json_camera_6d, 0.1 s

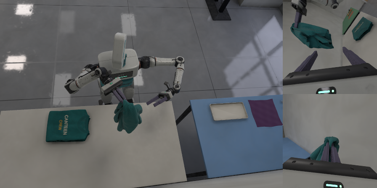R -89 60 1153, 63 76 -19, -76 54 -36, 7. L 79 79 1514, -81 47 -34, -41 -5 91, 111. Base. Camera 2587, 12 -43 -90
{"right": {"position": [-0.089, 0.060, 1.153], "rotation": [0.173, -0.370, -0.913, -0.760, 0.540, -0.363], "gripper": 0.007}, "left": {"position": [0.079, 0.079, 1.514], "rotation": [-0.414, -0.880, -0.233, -0.409, -0.049, 0.911], "gripper": 0.111}, "base": [0.000, 0.000, 0.000]}

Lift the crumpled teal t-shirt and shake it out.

{"right": {"position": [-0.089, 0.060, 1.153], "rotation": [0.172, -0.371, -0.912, -0.759, 0.541, -0.363], "gripper": 0.006}, "left": {"position": [0.060, 0.093, 1.510], "rotation": [-0.371, -0.856, -0.361, -0.488, -0.151, 0.860], "gripper": 0.109}, "base": [0.000, 0.000, 0.000]}
